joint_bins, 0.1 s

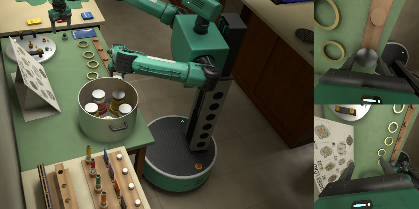R joints 107 27 -97 57 -78 99 -91, 751 -257 345, 0 0 -100, -87 -50 0, 79. L joints 97 -12 -118 88 99 -61 22, 447 -175 37, 0 0 -100, -96 -27 0, 67. Torso joints 587. Base. Camera 698 1337 1392, -24 -66 -71, -97 22 12

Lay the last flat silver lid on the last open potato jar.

128 128 128 128 128 128 128 183 131 131 131 131 130 125 127 146 128 128 128 128
